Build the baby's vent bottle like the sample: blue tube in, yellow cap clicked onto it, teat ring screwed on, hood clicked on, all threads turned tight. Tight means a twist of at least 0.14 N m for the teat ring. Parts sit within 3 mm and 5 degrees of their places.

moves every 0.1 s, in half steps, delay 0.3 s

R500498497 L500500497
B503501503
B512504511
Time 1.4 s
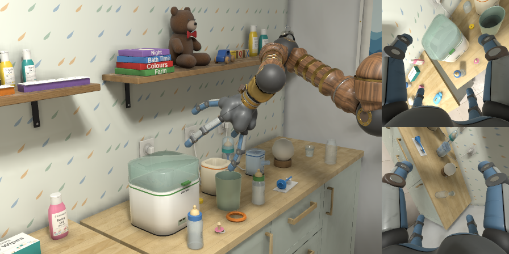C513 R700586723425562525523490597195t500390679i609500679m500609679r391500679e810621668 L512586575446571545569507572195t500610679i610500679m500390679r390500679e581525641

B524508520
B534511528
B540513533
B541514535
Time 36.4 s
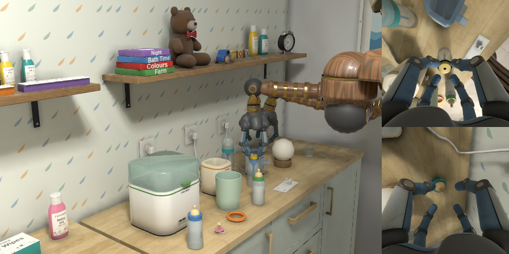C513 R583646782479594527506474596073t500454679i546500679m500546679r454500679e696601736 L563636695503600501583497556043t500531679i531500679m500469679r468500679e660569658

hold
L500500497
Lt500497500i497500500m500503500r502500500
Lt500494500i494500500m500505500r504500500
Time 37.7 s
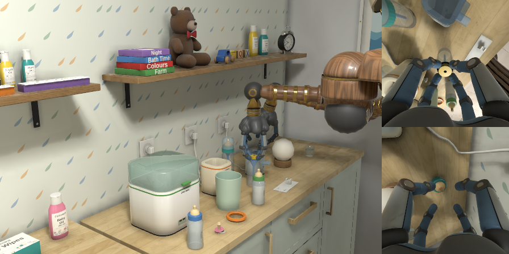C513 R583646782479594527506474596073t500454679i546500679m500546679r454500679e696601736 L563639695502600501583497556034t500526680i527500680m500472679r474500679e660571658

L500490497i479500489m500520489r518501490
L499488496
Lt500488494i483501491m500517491r515501492
L499496498t500489494i484501492m500516492r514501493
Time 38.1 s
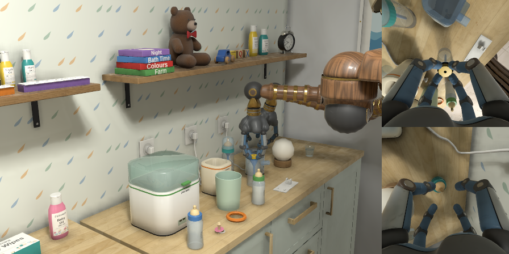C513 R583646782479594527506474596073t500454679i546500679m500546679r454500679e696601736 L563638695502600501583498556030t500524679i524500679m500474679r475500678e660571658

hold
hold
L500500497
L500504497
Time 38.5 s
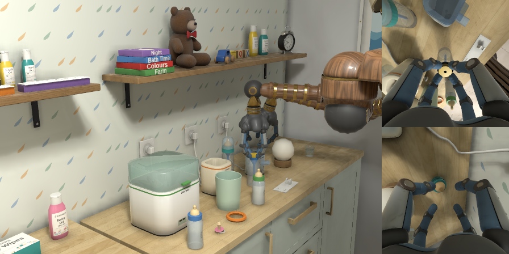C513 R583646782479594527506474596073t500454679i546500679m500546679r454500679e696601736 L563637695503600501583497556030t500524679i524500679m500474679r474500678e660570658

L499506496
L499508496
L500508497
L500506497t500491496i488500494m500512494r511501495
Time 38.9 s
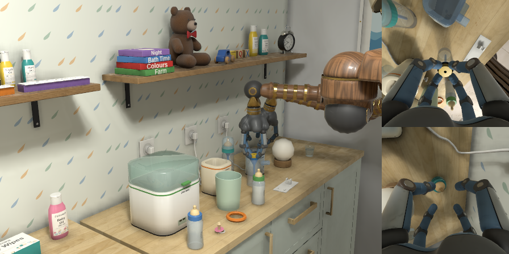C513 R583646782479594527506474596073t500454679i546500679m500546679r454500679e696601736 L563638696502600501583497556030t500524679i524500679m500475679r474500678e660570658

Lt500497498i496500498m500504498r504500498
Lt500501500i501500500m500499500r499500500
Lt500501500i501500500m500499500r499500500
Lt500501500i502500500m500498501r498500500
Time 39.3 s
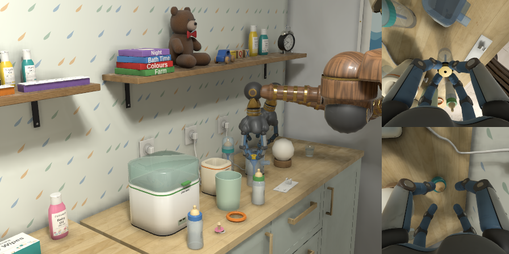C513 R583646782479594527506474596073t500454679i546500679m500546679r454500679e696601736 L563639695502600501583498556030t500524679i524500679m500475679r474500678e660571658

Lt500502500i502500500m500497501r498500500
Lt500506499i506500500m500493500r494499500
Lt500509499i510500500m501490500r492500500
Li508500500r495500500
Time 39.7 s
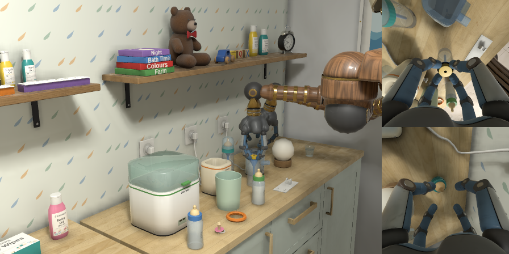C513 R583646782479594527506474596073t500454679i546500679m500546679r454500679e696601736 L563639696502600501583498556034t500527679i527500679m499473679r472500679e660572658

Lt500503500i504500500m500497500
hold
L500494497
L500492497m500501500
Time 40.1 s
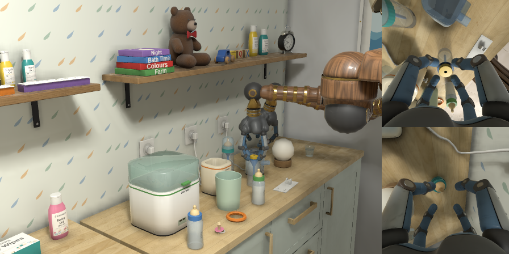C513 R583646782479594527506474596073t500454679i546500679m500546679r454500679e696601736 L563639695502600501583497556052t500535678i535500679m500464679r466500678e660572658

Li499500500
hold
hold
R499506498496500498500 L499488496e497490503
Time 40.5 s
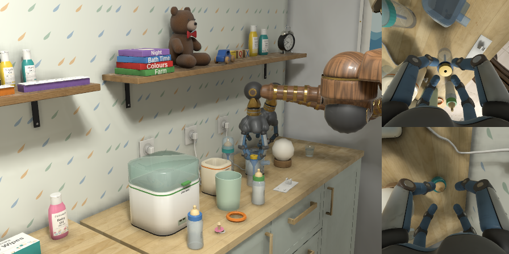C513 R583646782479594527506474596073t500454679i546500679m500546679r454500679e696601736 L563639695503600501583497556051t500535679i535500679m500465679r466500678e660571658

R498516501491500492500 L495476494501500502500e497486503
R495530504483500486500 L487454485507500505500e498480501
R494544505479500481500 L475434474514500507500e503470500
R495552507476502478500 L462420458522500513500e506466498
R495554507478500480500 L451412448527500516500
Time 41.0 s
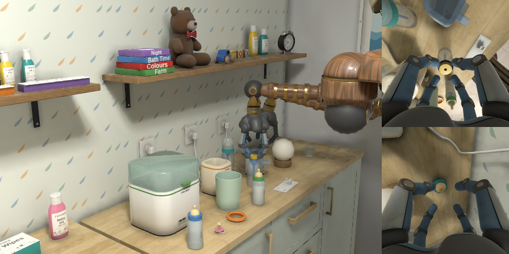C513 R583648782481595523506478597073t500454679i546500679m500546679r454500679e694601736 L563636695502600501583498556051t500535679i535500679m500465679r466500678e660569658

R497546503483500486500 L443408441530500520500
R499544498489500491500 L437414435531498521500
R500536500 L436414436530498520500e476460509
R500530500t500504500i497500500m500497500r504500500 L433416436525500518500
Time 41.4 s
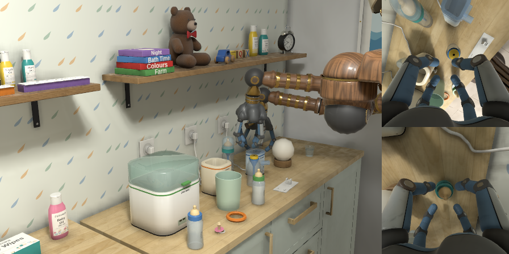C513 R582659784496600505504495600073t500454679i546500679m500546679r454500679e679597734 L555619688493598517583496555051t500535679i535500679m500465679r466500678e662562657

R500520497500500500500t500506500i494500500m500495500r506500500 L432416437524500516500
R499512496t500506500m500495500 L430418439523498515500
R500504497t500506500i494500500m500495500r506500500 L428418440522498513500e425442516
Rt500506500i494500500m500495500r506500500 L428418440519500513500e419436513
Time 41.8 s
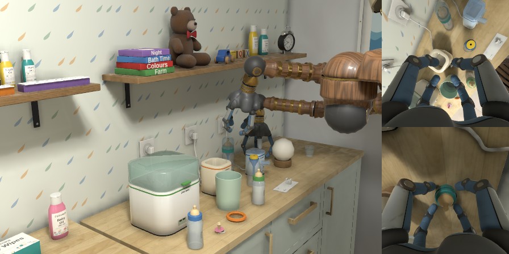C513 R582668784500600500504500600072t500455679i546500679m500546679r454500679e673599732 L540600676480590538584496555051t500535679i535500679m500465679r466500678e657553659

Rt500506500i494500500m500495500r506500500 L434422443516500510500e420440510
Rt500506500i494500500m500494500r502500500 L443432451514500507500e426446505
Rt500511495i484500493m500485493r516500493 L459452464510500505500
Rt500521489i470500484m500470484r531500484 L474470478505500503500
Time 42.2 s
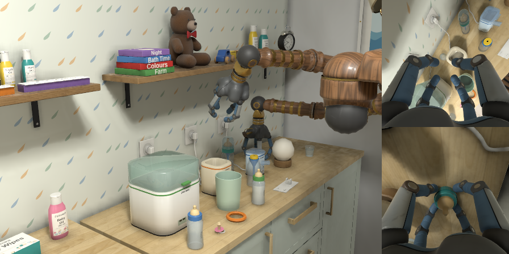C513 R582670784500600500503500600058t500463679i539500679m500540679r462500679e673600731 L524582663471580552584495554051t500535679i535500679m500465679r466500678e642539662

Rt500529483i459500474m501458475r542500474 L488484489
Rt500528484i460500476m501460477r541500476
Ri461499477
hold
